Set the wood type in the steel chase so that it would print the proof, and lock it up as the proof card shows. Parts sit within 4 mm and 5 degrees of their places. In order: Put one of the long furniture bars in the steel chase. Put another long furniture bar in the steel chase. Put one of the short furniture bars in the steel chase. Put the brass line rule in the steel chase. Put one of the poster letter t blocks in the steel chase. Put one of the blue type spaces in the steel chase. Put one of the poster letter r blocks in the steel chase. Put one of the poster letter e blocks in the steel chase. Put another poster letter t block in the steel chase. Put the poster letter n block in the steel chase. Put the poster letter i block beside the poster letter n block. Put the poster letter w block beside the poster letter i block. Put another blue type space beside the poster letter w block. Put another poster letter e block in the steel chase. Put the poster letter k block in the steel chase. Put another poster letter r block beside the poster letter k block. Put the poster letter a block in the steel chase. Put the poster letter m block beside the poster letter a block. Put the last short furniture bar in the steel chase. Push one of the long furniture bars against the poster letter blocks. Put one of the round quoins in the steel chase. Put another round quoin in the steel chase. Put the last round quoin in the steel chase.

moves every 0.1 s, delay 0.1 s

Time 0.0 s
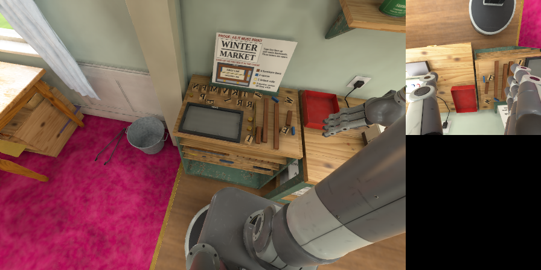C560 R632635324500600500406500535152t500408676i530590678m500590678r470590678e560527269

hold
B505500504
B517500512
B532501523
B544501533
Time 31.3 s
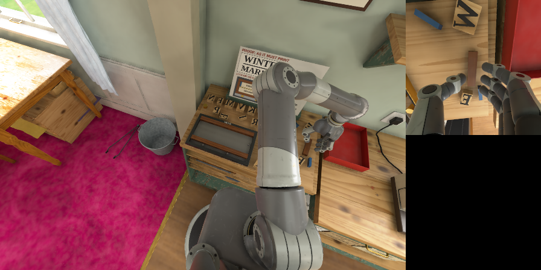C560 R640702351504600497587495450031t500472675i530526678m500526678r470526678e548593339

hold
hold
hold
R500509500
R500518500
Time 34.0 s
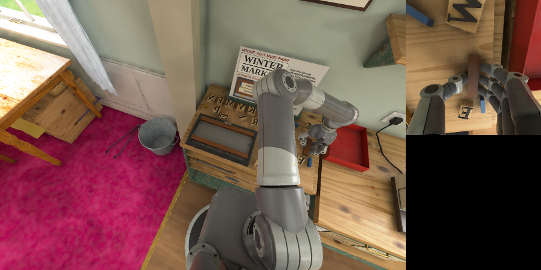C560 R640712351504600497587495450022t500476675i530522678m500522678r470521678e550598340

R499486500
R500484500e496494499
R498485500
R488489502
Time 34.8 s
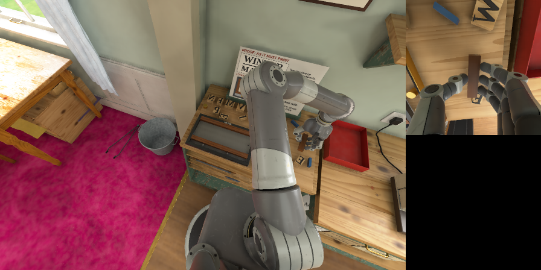C560 R623703354505600498587495452022t500476675i530522678m500522678r470521678e534590338

R441495511500498500500e449494488
R441497511e451494485
R441498511499498501500e454494483
R441498512e455496481
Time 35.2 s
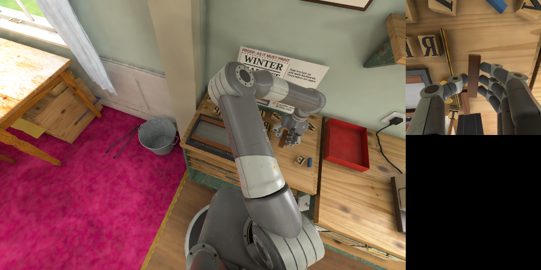C560 R597701359505600498589495454022t500476675i530522678m500522678r470521678e511587331

R441498512500499501500e457498479
R441499511500498501500
R441499512
R441500512499498500500
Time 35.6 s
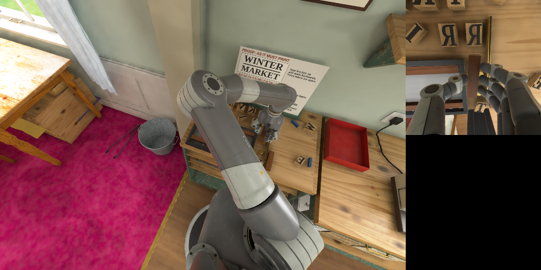C560 R571700365505600498590495456022t500476675i530522678m500522678r470521678e492586321

R441500511e465504475
R440500511500498501500e467507475
R440501512
R441502512500499501500
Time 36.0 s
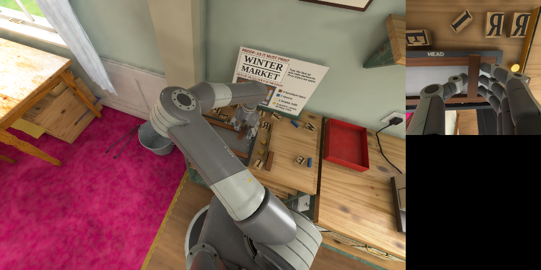C560 R541701371505600498591495458022t500477675i530522678m500522678r470521678e477589309

R441502512500498500500
R441503511500498500500
R441503511500498501500e481511480
R443504511500498501500
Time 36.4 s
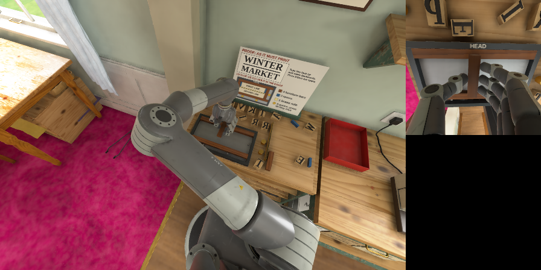C560 R514702376505600498592494461022t500477675i530522678m500522678r470521678e468593299

R447504511
R459504508501499501500
R471505506501499501500
R485503503
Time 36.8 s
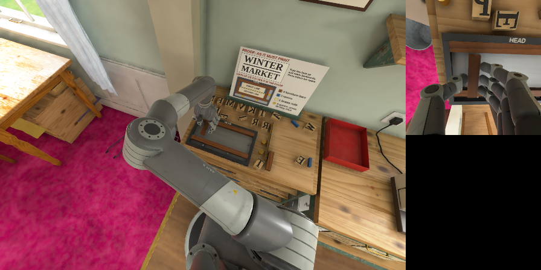C560 R499704379505600498592495462022t500477675i530522678m500522678r470521678e464597295

hold
R500499500
hold
hold
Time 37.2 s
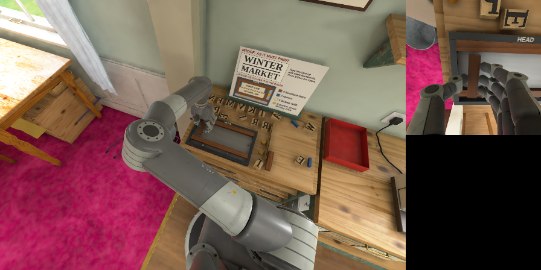C560 R497704379504600498593495462022t500477675i530522678m500522678r470521678e463597295

hold
R501503500500499500500
R501507500500498500500
R500509500
R500511500i500497499m500498499e498510501
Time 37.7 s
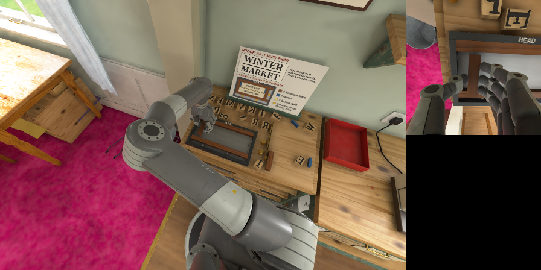C560 R497706379504600498593495464022t500477675i530522678m500522678r470521678e463598295

R501512500
R500511500
R501509500
R501507500t500503500i500498500m500499500r500499500
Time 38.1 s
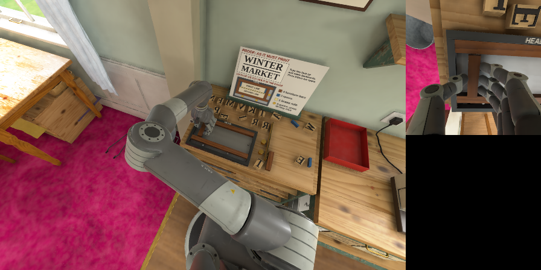C560 R497711379505600498593495464022t500476675i530522678m500522677r470521678e463602296

R500504500500500500500t500501500i500499500
Rt500499500i500501500m500501500r500501500
Rt500497500i500502500m500502500r500502500
Rt500496500i500503500m500503500r500503500
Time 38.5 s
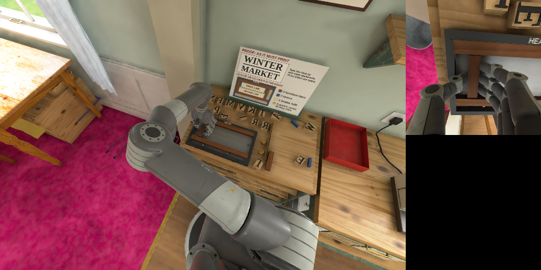C560 R497713380504600498593495464022t500477675i530522678m500522678r470522678e463603296

hold
hold
Rt500496501
R500500499500500501500
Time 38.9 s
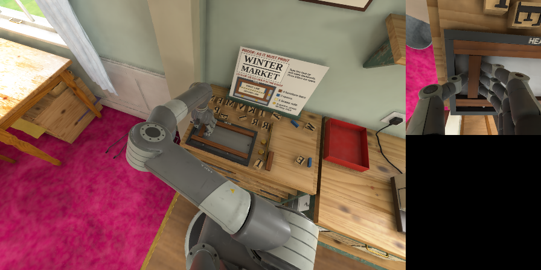C560 R498713380504600498593495464026t500475675i530525678m500525678r470525678e463603296

R501499499502500505500t500496501
R502498499504500510500t500496501
R503496499505500512500t500498501
R503495499505500512500t500499500
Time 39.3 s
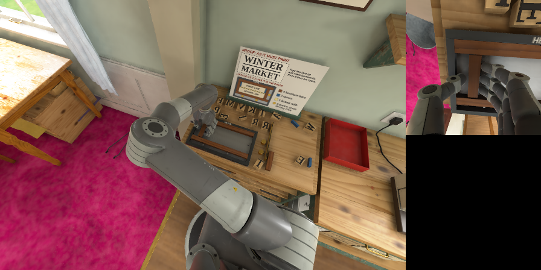C560 R498712379492600504593509464030t500471676i530525678m500525678r470525678e466596298

R502496499505500513500t500501500i500501500r500501500
R502497500504500512500t500501500m500501500e513486511
R497498502502500507500
R489499504r500501500
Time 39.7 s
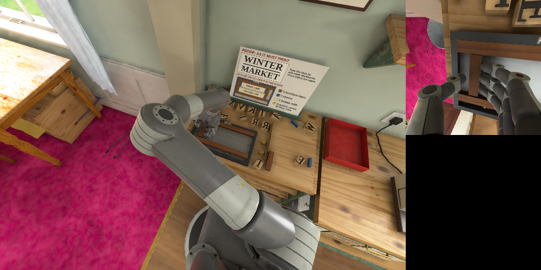C560 R497710379476597509590525465030t500472676i530526678m500526678r470526678e470590302

R484500505
R485501505
R491500503
R495499502
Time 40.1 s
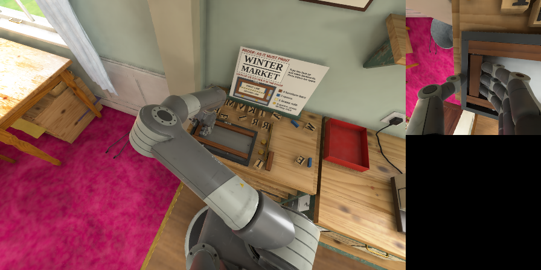C560 R492711381476597509590525465030t500472676i530526678m500526678r470526678e469592301

R497500501t500499500
R499500500
hold
hold
R502494499
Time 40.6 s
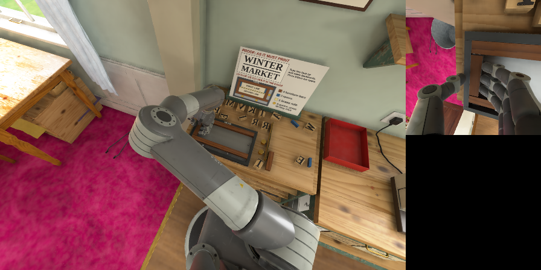C560 R491710382476597509590525465031t500471676i530526678m500526678r470526678e469592301

R503488499
R502484499
R503483499t500504500i500495500m500496500r500496500e501491496
R511486498500500499500t500505500r500495500e502493498
